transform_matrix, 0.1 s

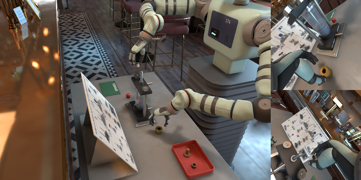R 492 -33 292, 0 0 -100, 96 28 0, 14, tips 13 26 104, 20 53 105, 5 52 106. L 441 158 57, 0 0 -100, -86 50 0, 47, tips 13 -9 104, 20 -69 105, 5 -69 106. Base. Camera 783 818 750, -26 -78 -56, -95 31 1
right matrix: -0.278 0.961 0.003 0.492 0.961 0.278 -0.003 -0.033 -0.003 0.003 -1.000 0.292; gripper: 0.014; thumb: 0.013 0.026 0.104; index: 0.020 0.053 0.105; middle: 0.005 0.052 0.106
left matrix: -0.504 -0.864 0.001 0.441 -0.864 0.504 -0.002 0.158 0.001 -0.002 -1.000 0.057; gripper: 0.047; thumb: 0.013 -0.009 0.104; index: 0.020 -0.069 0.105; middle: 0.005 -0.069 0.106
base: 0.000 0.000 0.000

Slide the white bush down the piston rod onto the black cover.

right matrix: -0.315 0.949 -0.004 0.484 0.949 0.315 0.003 -0.011 0.004 -0.003 -1.000 0.299; gripper: 0.000; thumb: 0.014 0.036 0.101; index: 0.019 0.047 0.103; middle: 0.005 0.047 0.104
left thumb: 0.014 -0.009 0.104
